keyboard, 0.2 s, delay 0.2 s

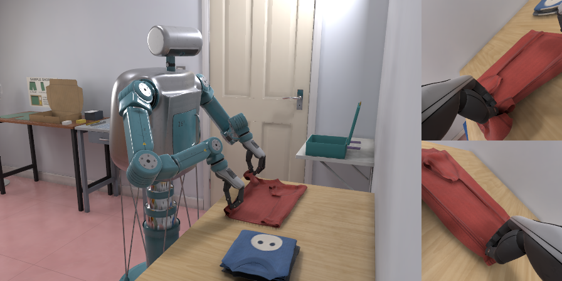R 73 538 1234, -13 99 5, 90 14 -42, 0, tips 12 44 122, 17 56 125, 3 53 123. L 179 497 1472, -12 99 6, -90 -14 41, 0, tips 13 -44 122, 17 -55 124, 4 -53 123. Base. Camera 580, 0 24 97, 100 0 0

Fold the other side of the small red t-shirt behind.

R> d6 r1 s2 i1 j2 L> d15 r1 s8 j1
